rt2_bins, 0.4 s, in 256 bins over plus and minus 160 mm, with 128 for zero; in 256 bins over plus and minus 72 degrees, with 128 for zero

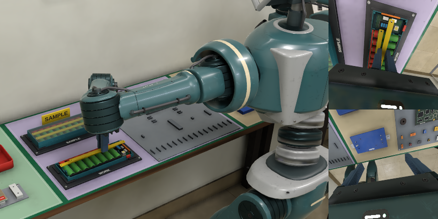R 313 -321 221, -1 -1 -100, -1 -100 1, 110. L 334 390 51, 0 -1 -100, -100 2 0, 10. Base. Camera -739 1025 934, 67 -54 -52, -60 -80 5

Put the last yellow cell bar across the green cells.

0 128 128 128 128 128 128 0 119 144 122 129 128 129 255 128 128 128
